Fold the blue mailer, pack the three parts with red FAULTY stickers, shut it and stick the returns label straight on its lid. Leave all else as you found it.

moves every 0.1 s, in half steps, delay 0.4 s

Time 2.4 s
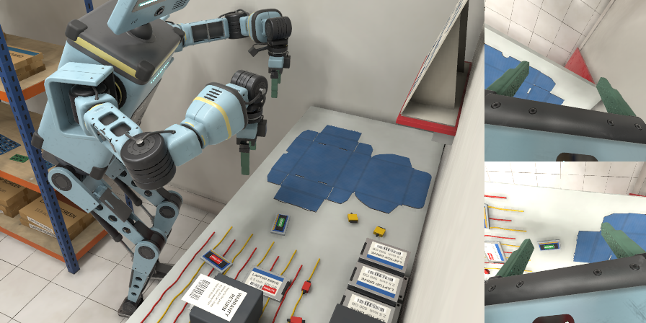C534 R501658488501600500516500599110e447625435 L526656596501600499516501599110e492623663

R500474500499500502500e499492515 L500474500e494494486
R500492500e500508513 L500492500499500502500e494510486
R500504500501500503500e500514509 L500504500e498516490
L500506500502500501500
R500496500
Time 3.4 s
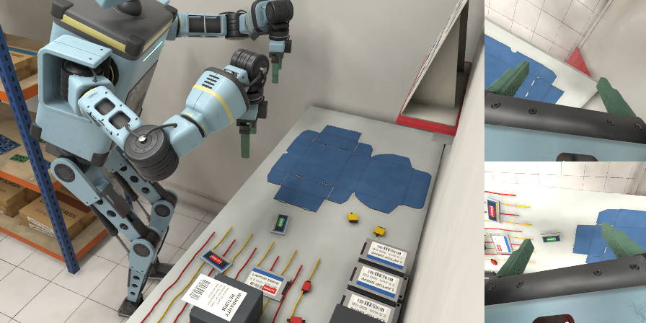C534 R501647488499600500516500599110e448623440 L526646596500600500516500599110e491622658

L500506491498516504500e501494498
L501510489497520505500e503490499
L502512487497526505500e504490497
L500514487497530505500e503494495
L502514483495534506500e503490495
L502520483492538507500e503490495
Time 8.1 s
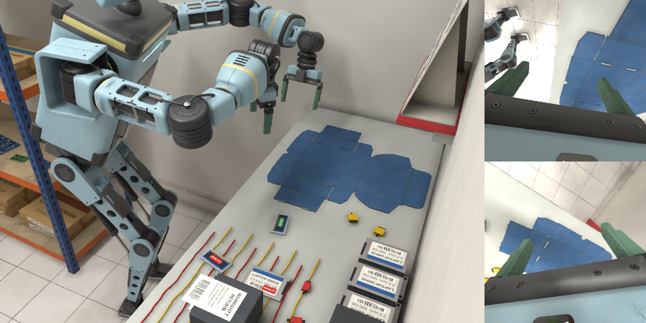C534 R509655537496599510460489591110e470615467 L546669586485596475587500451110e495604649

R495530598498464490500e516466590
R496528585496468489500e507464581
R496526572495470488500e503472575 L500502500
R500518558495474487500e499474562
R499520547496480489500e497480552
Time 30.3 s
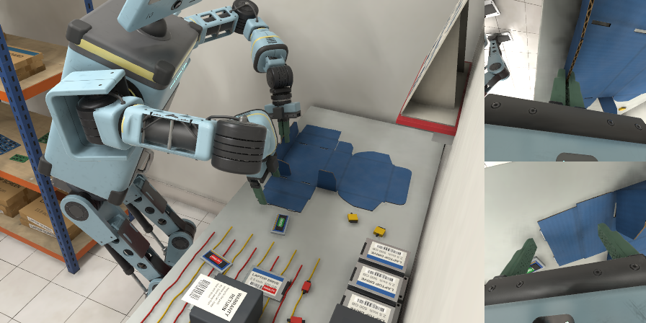C534 R516691494527596511539479590100e495605418 L533686554511592464588474461003e496607639

R516494535506500496500 L500502500
R514494531509500495500 L500518500
R508492515509500495485 L500534500
R504486506512500493500 L497544496e508516493
R502482505518500491471 L497544492e508516493
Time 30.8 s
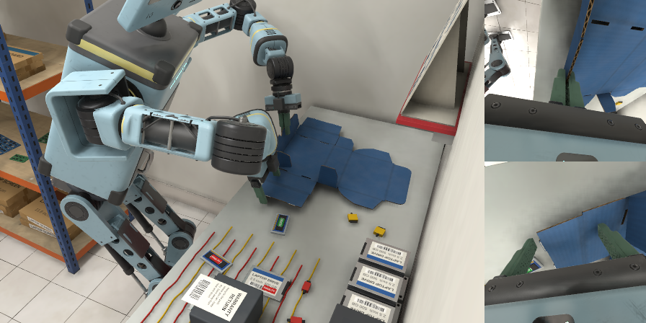C534 R518690497528595513538477589100e496606419 L533680554511593464588474461003e495605640

R502486510525498490500 L497530492e508510493
R505494516530498488488 L495516496
R507504512530500488500e476538464
R511498514527500486500 L497516496501500503500
R511480519523500489500
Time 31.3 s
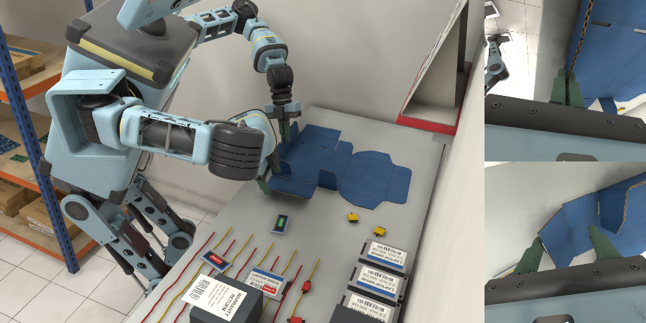C534 R519687499534591525536463585066e493608414 L534688555512592463588473462003e497607639

R513460524522500491500
R516444535520500492500
R521440544514500494500e511486514
R527446558512500493500e523482529
R531458564513500495500
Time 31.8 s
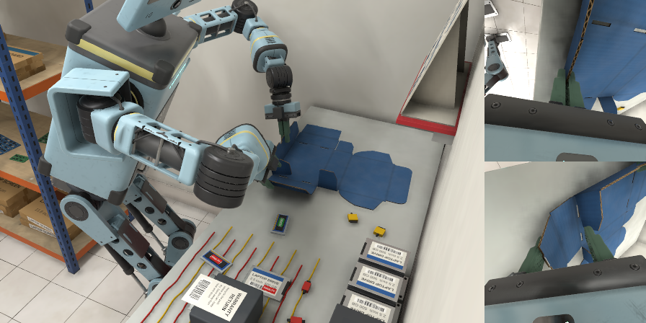C534 R521682504542578546532440574060e488615406 L534688555512592463588473462003e497607639

R531478564511500496500
R528488556
R512468521491500505500e519454534
R495440482478500509500e505402512
R484432455471500513500
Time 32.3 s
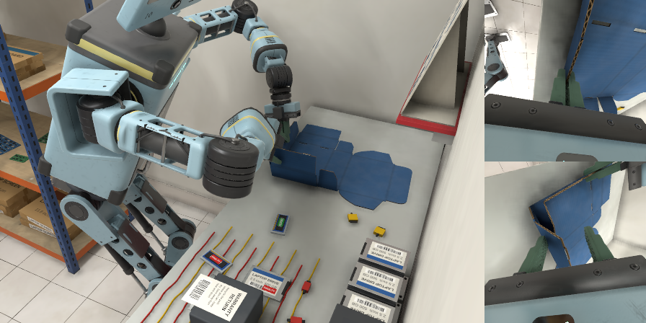C534 R527670519546570555529430566060e493613414 L534688555512592463588473462003e497607639

R478450449471496513460 L497516496501500503537
R494478472478484505460
R510504498484474497460
R510510507491480496460
R503504504496494498473
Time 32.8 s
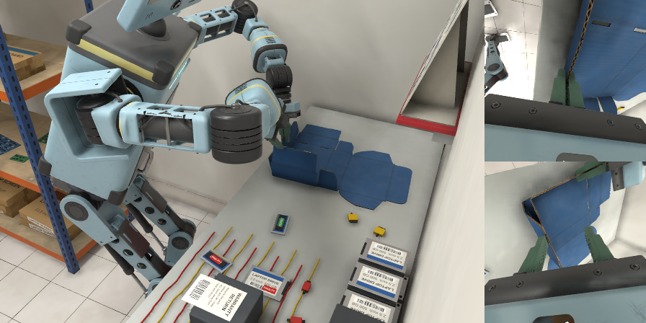C534 R525658515540582541532446577056e494594418 L533689554512592463589474462012e497608639

hold
R500500500
hold
hold
R507508508495484497500 L493460505506500505516
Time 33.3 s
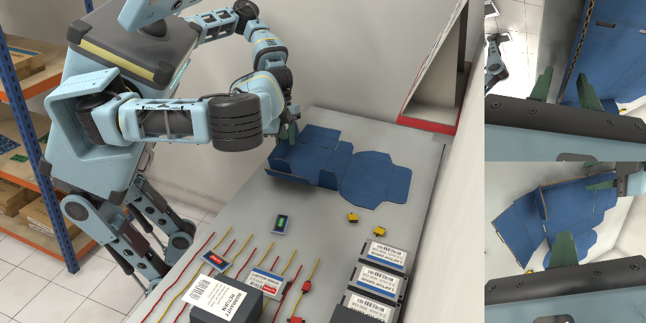C534 R527658515536585539521452585000e494593419 L533690554511592463589474462040e497608638

R515514514489470495500 L488420516513498509500
R519516516487466494500e511500523 L485418539517498511500
R518518518488464492500e511498528 L485442566518498513500
R519518520488464492500 L487468585516500512500
R518518518488464492500 L491488596516500512500
R517522515487466494500 L490500602518498513500
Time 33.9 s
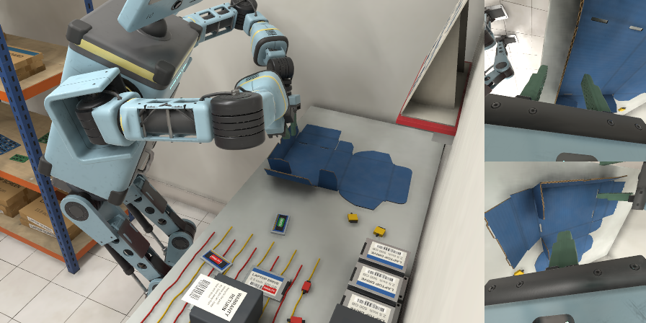C534 R529661518532586540504457590000e496593423 L531678558507596471590482461056e495602640

R517518515488466492500 L492498594516498512500
R517518515487464491500 L494500557
R516520517486464493500 L497502519504500502500
R515522514487464494500
R515524514488464492500
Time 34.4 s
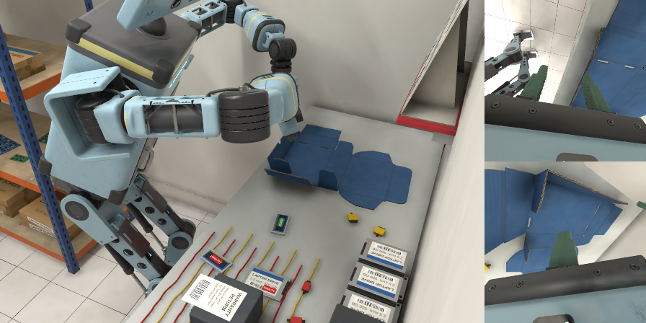C534 R534665523525588540471467590000e499595429 L528673583495599486592499460056e483601650

R514524513488464492500
R512524512488466492500
R509526509488466492500e507512526
R508530506487464491500
R506530505487464491500
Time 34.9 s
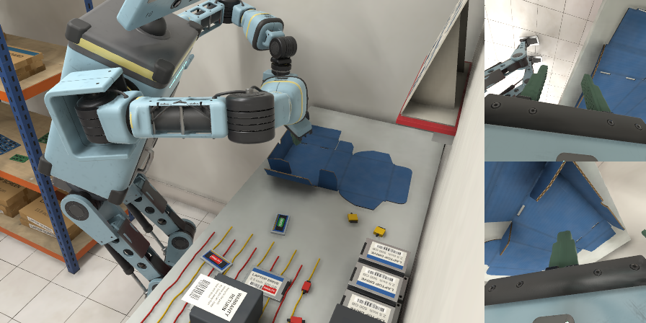C534 R538671527517591536440480578000e502600437 L527673586495599487592500460056e482602650

R505530504487466494500
R502530501487466494500
R502530501488466492500
R502530501492476494500
R500532500495488497500
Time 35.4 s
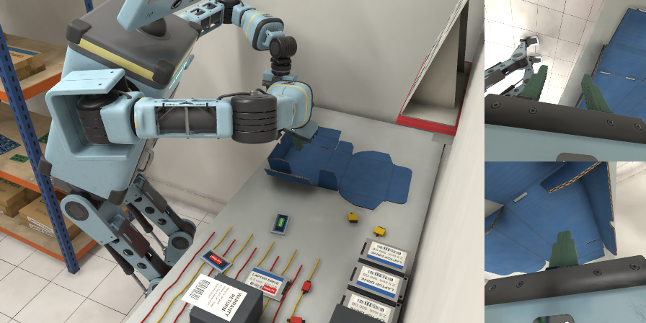C534 R540679529513594531417493556000e503605444 L527673586495599487592500460056e482602650

R500530500498496499500e502512510
R499530502e501512507 Le501492498
R500530500e500514504
R500532500
R501538498 L500500500
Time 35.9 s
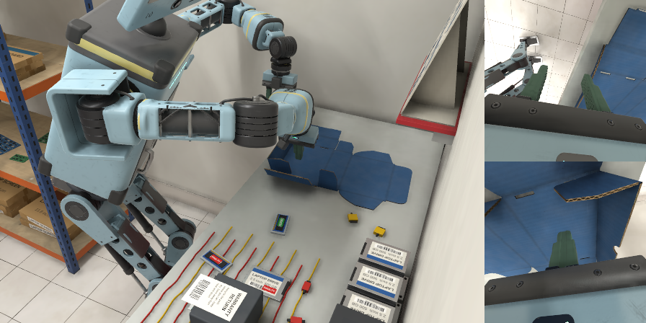C534 R540687529511596527408500539000e504609447 L527673586495599487592500460056e482602650

R498542499
R500528500
R502502501500500500510
R500504500500500500505
hold
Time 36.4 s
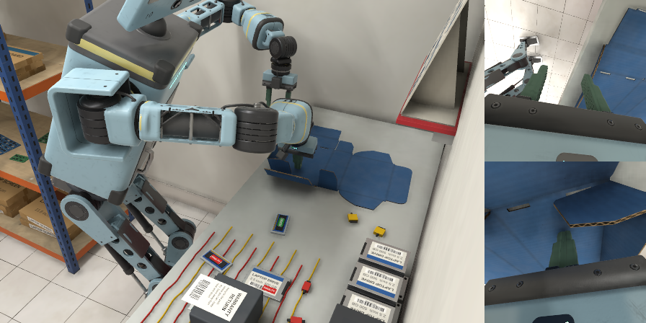C534 R540696529511596527408499539000e504614448 L527673586495599487592500460056e482601650

hold
hold
R500504500 L505530509
R500508500 L508562515
R500514500 L507578512
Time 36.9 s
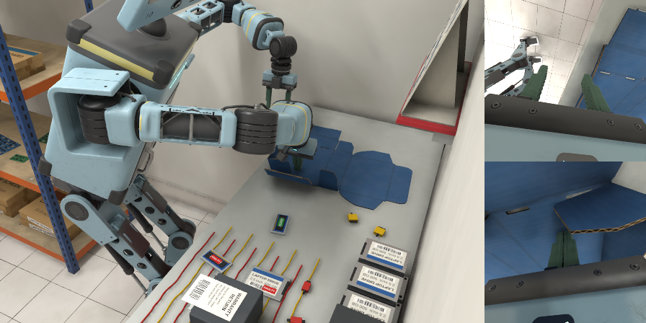C534 R540696529511596527408500539000e504615449 L527673586495599487592500460056e482601650

R500518500 L510576503500502500500
L535550493e538508472
L562520483e547496463
L573502465e559492449
L567504450
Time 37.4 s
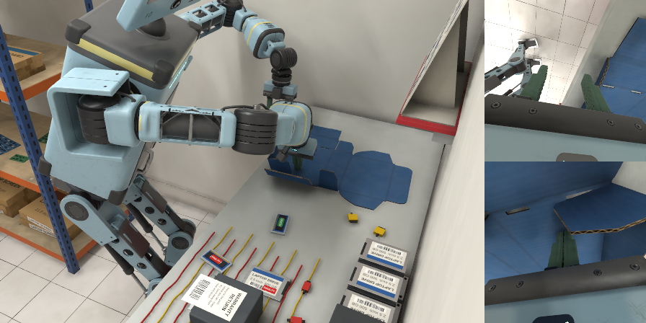C534 R540696529512596527408500539000e504615448 L529688588494599487592500460056e485606649

L544510433
L520510423
L491508422
L473502429500500500475e526494466
L475500456
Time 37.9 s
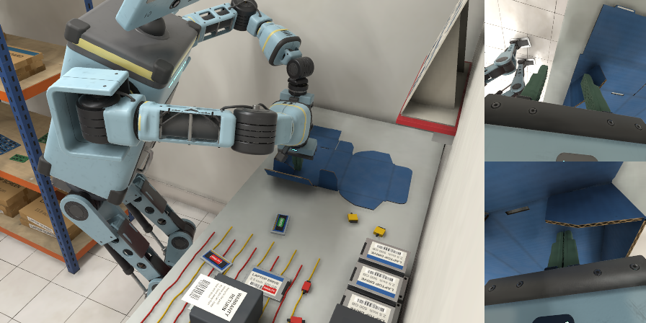C534 R540696529512596527408500540000e504615449 L545690577495599487592499460055e499605636

L489500486
L497500501
L501500503500500500497
hold
L502502501500500500490
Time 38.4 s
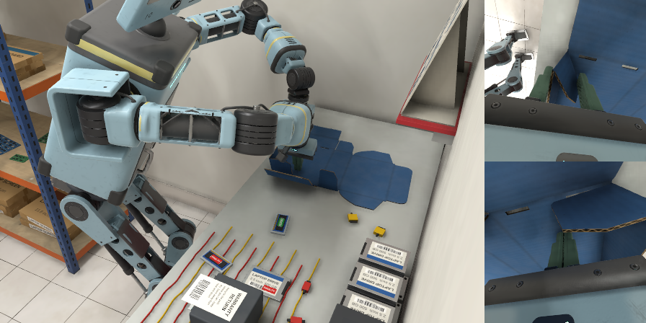C534 R540696529512596527408500540000e504615448 L540691563495599488592500460031e505605629

L502502501499500502490
L502502501499500502493
hold
hold
hold
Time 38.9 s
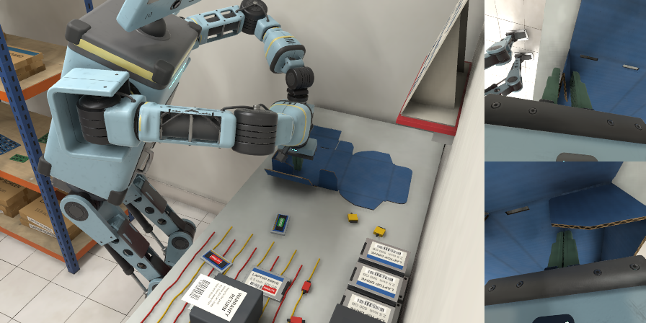C534 R540696529512596527408500540000e504615448 L540691563495599487592500460018e505605629

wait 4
L504502502
hold
hold
L507502504500500500519
L513500506500500500540
L522496515500500500540
L528490525500500500535
L527476536
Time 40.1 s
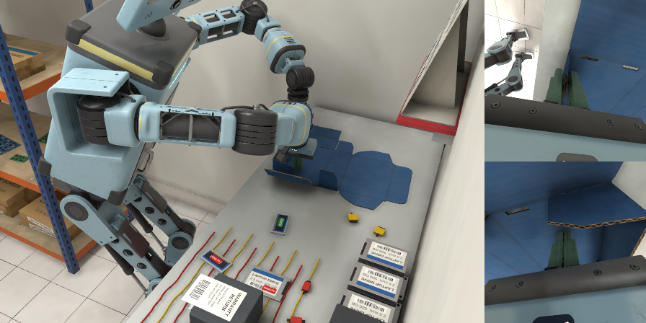C534 R540696529512596527408500540000e504615448 L541691563495599487592500460011e505605629

L524460538
L520438528e487472514
L515422514502498501500e489466508
L512434508501484503500e489474508
L509464509501470503500e493484505
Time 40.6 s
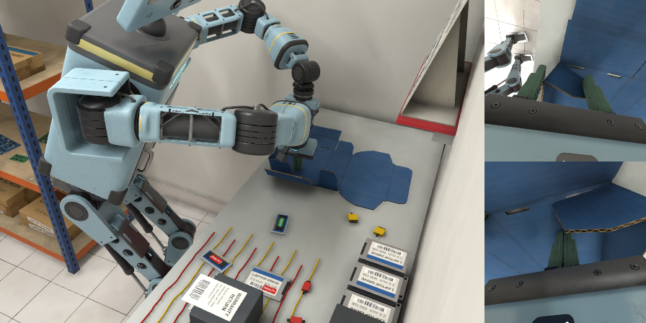C534 R540696529512596527408500540000e504615448 L547686571495599487592499460060e502604632

L519484507501464503500e498486499
L529496501501462503500
L537500493501462503500
L535506493502464501500
L536508491502464501500
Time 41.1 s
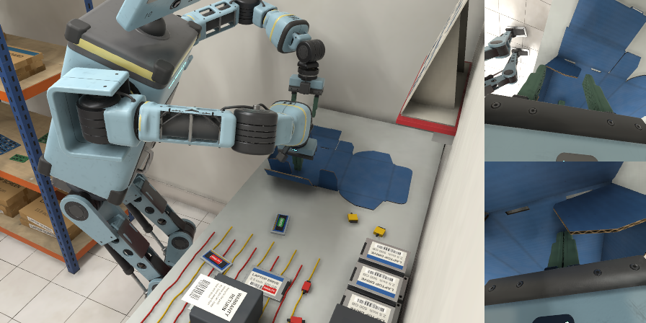C534 R540696529512596527408500540000e504615449 L550672574496599487597501478060e500597634

L537510489501462503500
L537512487501462503500
L537512487502462501500
L539512488502462501500e520500468
L539512488501464503500e519498467
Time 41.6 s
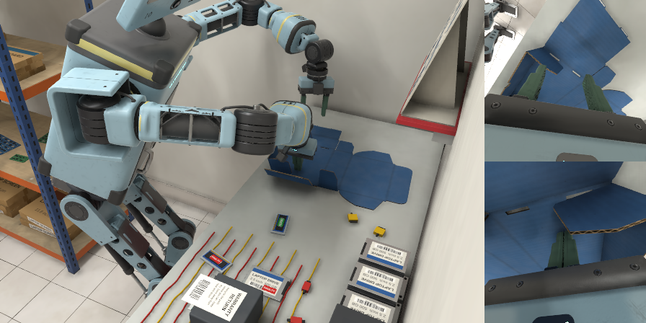C534 R540696529512596527408500540000e504615449 L559673571498599487599503513060e505598628

L540512491501464503500
L540512491502462501500
L540512491502462501500
L538514490502464501500
L540518491502464501500
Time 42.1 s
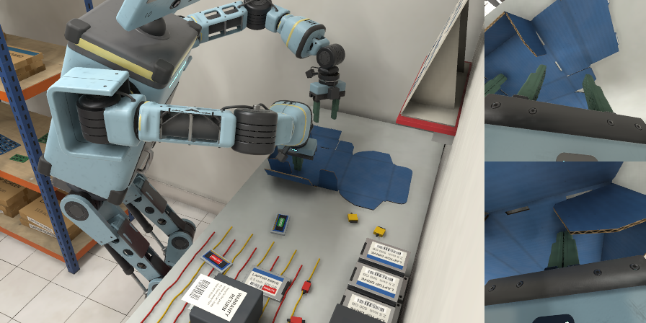C534 R540696529512596527408500540000e504615449 L569675568501599488588505546060e510599620

L538520490502462501500
L533526492501462503500e518516460
L530528493499464502500e513514464
L527534495502464501500
L522534495502466501500
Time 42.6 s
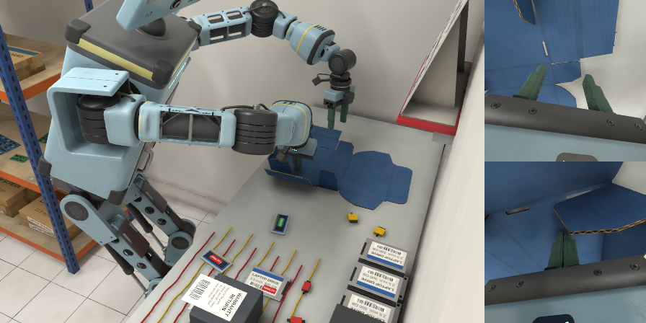C534 R540696529512596527408500540000e504615449 L579679566503599490566506575060e515603610

L512536497502478501500
L506536501500490500500
L502538501
L502536501
L503536499
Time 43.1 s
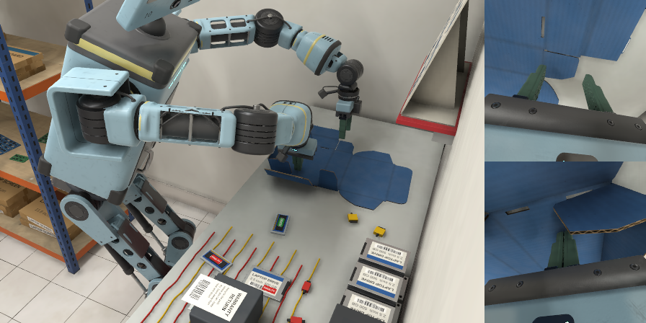C534 R540696529511596527408500540000e504615449 L585688564504600492541506591060e518608602

L503532499
L502520501
hold
hold
L497508488
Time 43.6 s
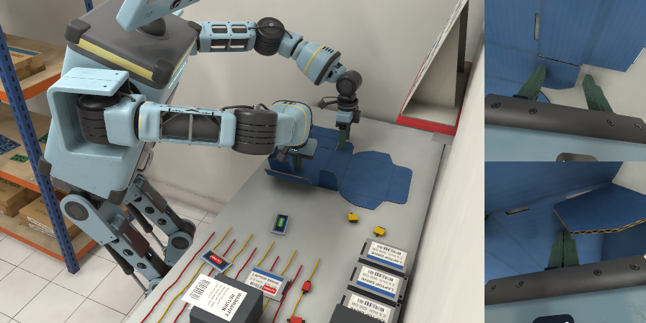C534 R540696529512596527408500540000e504615449 L586696564504600492539506592060e518614600

L495502478
L496494476
L498484486e499482502
L497474488496500500500e499476506
L495468484490500502500
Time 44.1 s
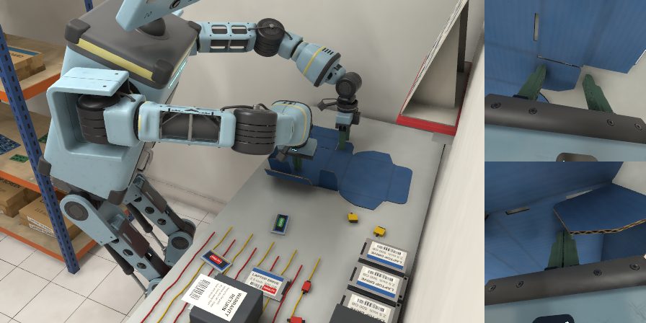C534 R540696529512596527408500540000e504615449 L585696562505600492539505592061e519614599

L490462475485500504500
R499518502 L485464466480500504500
L477472451473500505500
L473486438469500505500
L465502427467500508500
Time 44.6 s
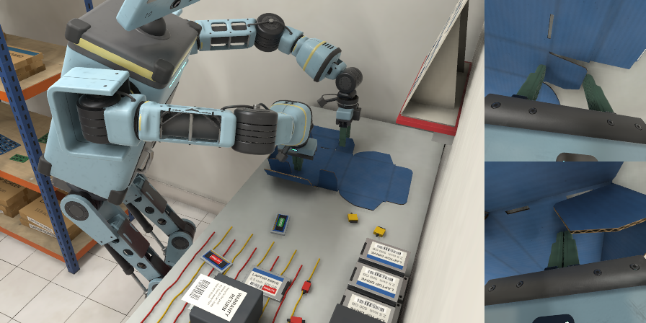C534 R540696529511596527408500540000e504615449 L584689560505599488539510591062e518609601

L459518420466500510500e495524515
L457542419468500511500e499536506
L464570429472500511500e500550500
L479592456482500509500e501558494
L494562472e502542492
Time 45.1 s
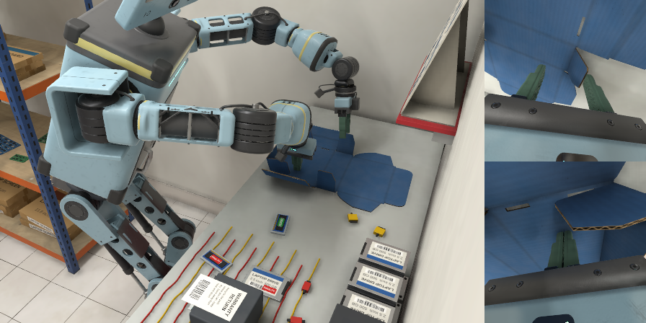C534 R540696529512596526408500540000e504615449 L580678548506594466538529588060e516606608

L495520487e500516496
L496506494e497506501
L499504497497500501500e499502502
Le499500502
hold
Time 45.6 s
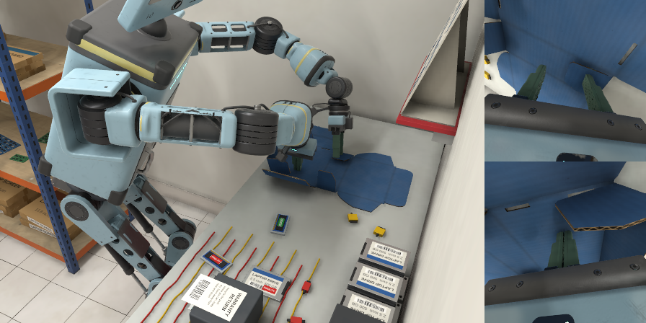C534 R540696529511596527408500540000e504615448 L574690536502589455536541584060e517615606

L501498503
L505474512506502501500
R501512503 L513446524513502500500
R498482504498500495500 L520430537521502497500
R492446507496500489540 L518430549526502497540e500436496
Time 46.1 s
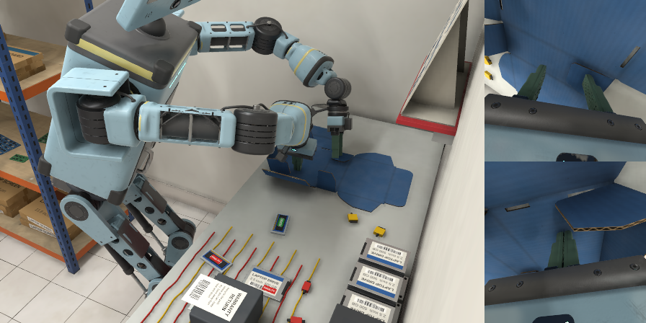C534 R540696529511596527408500540000e504615449 L574690536502589454536542583060e516614606

R487420509495500487540 L499450566520502496500
R480420510495500488540e497432501 L475476583509500495500
R465436521495500488540e497438512 L463494593
R448456533495498488537e496450522 L464494592502500496500
R439490534495498488500e498468537 L465494590502500496500
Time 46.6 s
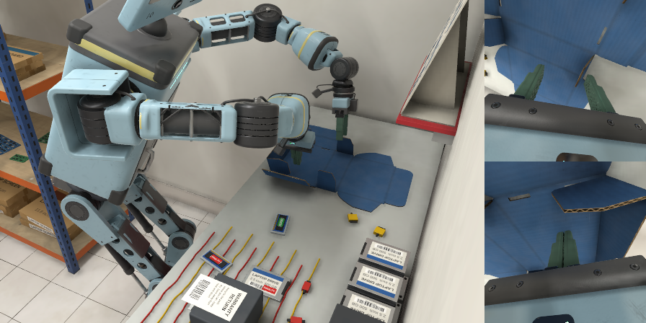C534 R538686530517595525408507539000e504607448 L577674548503595470539526588080e515601609

R442522532495500488500 L465492590500498496500
R466556519493500488500 L464498592
R495566506495500488460 L466502588502500496500e444502564
R503548499497500492460 L473532574502500496500e457510546
R501518498499500497466 L483562554502500496500
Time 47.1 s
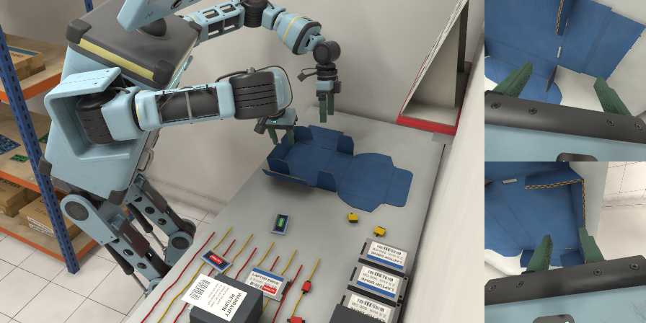C534 R525679537528594520410519538044e503596455 L567672573508596472539523589100e502598632

L491586531
L497588514
L500558504
hold
hold
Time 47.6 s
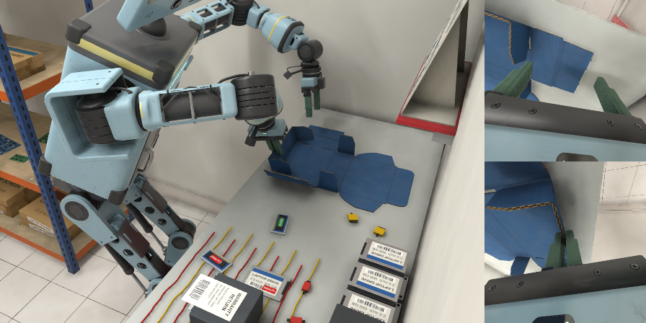C534 R525688537535592517411526538003e504600460 L560683590511596473539521590100e493603642

hold
hold
hold
hold
hold
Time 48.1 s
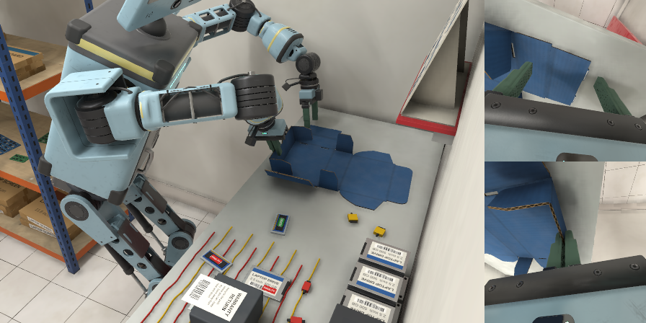C534 R525688537535592517411526538002e504600460 L560690590511596473539521590100e494606641

hold
R500472500
R500446500
R502456501 L503500499
R500484500 L502500496
L494498479496500503500
R502502501 L485494462492500503500e504494495
R500516500 L486494469492500503500
R500534500e502514510 L492492485491500505484
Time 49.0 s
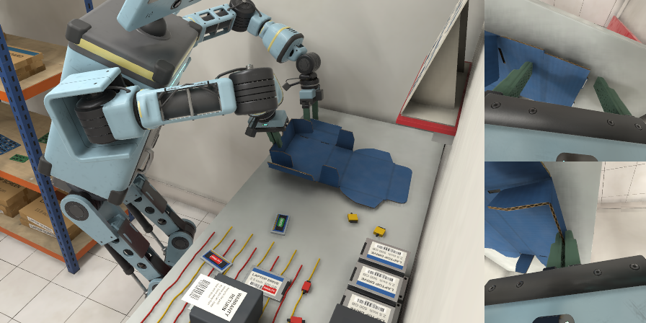C534 R524680537534593517411526538002e503596458 L561690590511596473539521590100e494606641

R503544504e504528506 L494490490488502507500
R504544506e504532506 L495488493482502509469
R504528506e502518505 L494490490476500513500
R499518502e501510503 L493496488471500513488
Re501512503 L494504486470500512500
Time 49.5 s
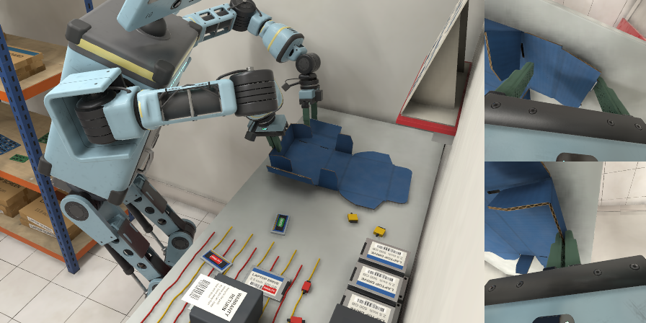C534 R524687536533593515411526538003e503599459 L559688585508594466539529588086e494606641

L495502484471500513500
R502518501 L494482481476500513500
L490460475480500510500
L486444464482500509500
L482440455485500508500
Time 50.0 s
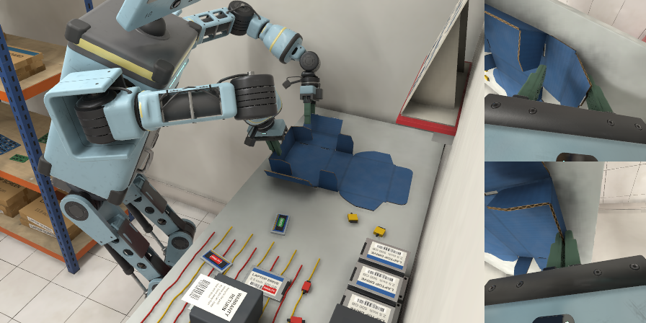C534 R524688537535592517412527538002e504600460 L557686582499583444534553578060e493611642

L476448444486500506500e496486505
L475460437487500505500e500486500
L475478437491500505500
L478488445
L493470479509500495500
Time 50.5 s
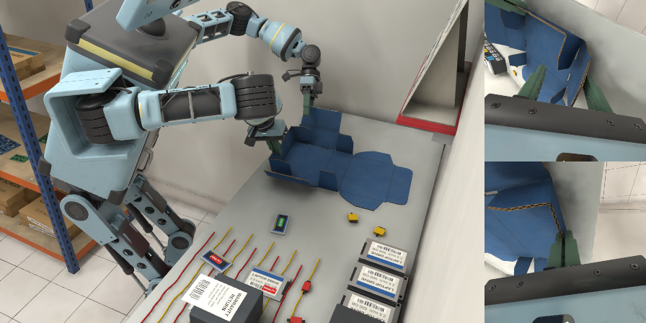C534 R524688537535592517412527538002e504600460 L552673571493573432530567568060e492610644

L511440519520500490500
L523436545527500486500
R502518501499498502538 L530454548529500485490e496456500
L547498514530500484500e525462472
R501502503501498503500 L565534472529498481500
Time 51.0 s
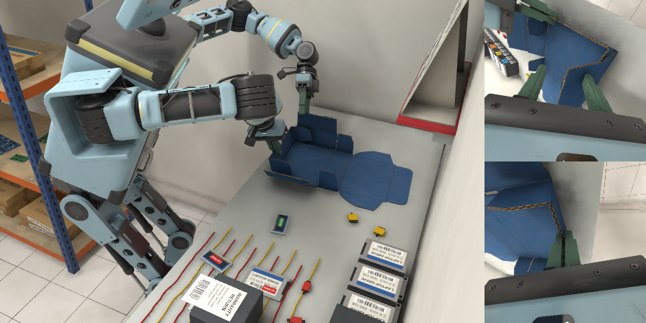C534 R524688537535592517412527538002e504600460 L549663563494576435531563571060e491605644

R495460502505500509500 L572550448529498477500
R489426504506500514460 L577554448529498477500
R507416504506500514500 L582550456529498477500
R535430502506500514500 L586548462529498477500e558494404
R565464494507500517500 L589546464529496477500e552498399
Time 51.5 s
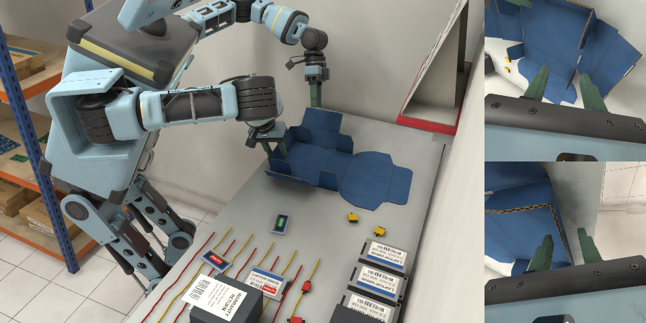C534 R524687538532593518410523538040e504600459 L562664563509590458539536585050e500597634

R583500489507500517500 L584540465528496476500e543506403
R579538490507500517500 L553526479517498484500e526508437
R559566493506500514500 L519512494
R530586497
R509588500e499554515
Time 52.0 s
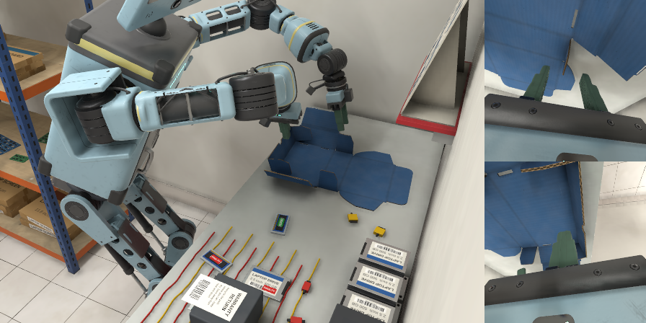C534 R535673537518595524408507539000e504599453 L585675553529594484540503591050e514596609

R500570500e498536513
R498546499500500500500e498524508
R498530499
R500520500 L500500500
R500518500
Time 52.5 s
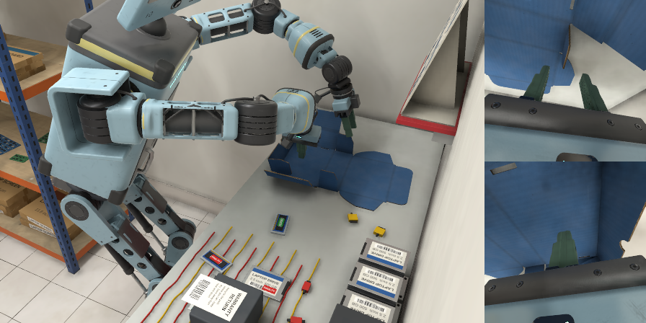C534 R544693537511596527408500539000e504615456 L587677552532594486540500592050e515597607

R500524500
R500526500
hold
hold
hold
